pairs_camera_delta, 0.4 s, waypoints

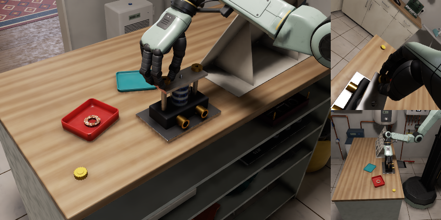R -1 -79 876, -2 79 62, -77 39 -51, 20, tips 19 37 148, 31 75 149, 8 76 150, -13 48 74. Camera 628, 2 -78 -62

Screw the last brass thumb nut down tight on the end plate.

position x=+0 y=-1 z=-1 rotation rx=-0.5 ry=+28.5 rz=+23.0 grip=-16 thumb thumb_x=+3 thumb_y=+21 thumb_z=-6 index index_x=-2 index_y=-10 index_z=-3 middle middle_x=-1 middle_y=-11 middle_z=-4 ring ring_x=+0 ring_y=+1 ring_z=-4
